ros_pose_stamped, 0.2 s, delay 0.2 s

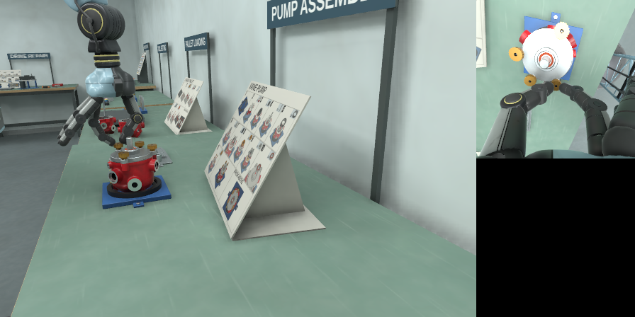R 469 -125 141, 1 0 -100, -100 -4 -1, 9, tips 0 -15 175, 30 126 155, 0 17 177, -30 126 155. Base. Camera 378 -1063 338, 40 87 -28, 90 -42 -2
pose: {position: {x: 0.4689, y: -0.1248, z: 0.1412}, orientation: {x: -0.721, y: 0.693, z: -0.004, w: 0.004}}
gripper: {position: 0.0087}
thumb: {thumb_x: 0.0000, thumb_y: -0.0153, thumb_z: 0.1753}
index: {index_x: 0.0303, index_y: 0.1262, index_z: 0.1554}
middle: {middle_x: 0.0000, middle_y: 0.0168, middle_z: 0.1770}
ring: {ring_x: -0.0303, ring_y: 0.1258, ring_z: 0.1552}
base: {forward: 0.0000, left: 0.0000, turn_left: 0.000}

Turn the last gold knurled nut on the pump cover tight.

pose: {position: {x: 0.4679, y: -0.1248, z: 0.1382}, orientation: {x: -0.630, y: 0.776, z: -0.004, w: 0.004}}
gripper: {position: 0.0079}
thumb: {thumb_x: 0.0000, thumb_y: -0.0192, thumb_z: 0.1759}
index: {index_x: 0.0303, index_y: 0.1256, index_z: 0.1558}
middle: {middle_x: 0.0000, middle_y: 0.0116, middle_z: 0.1781}
ring: {ring_x: -0.0303, ring_y: 0.1253, ring_z: 0.1556}
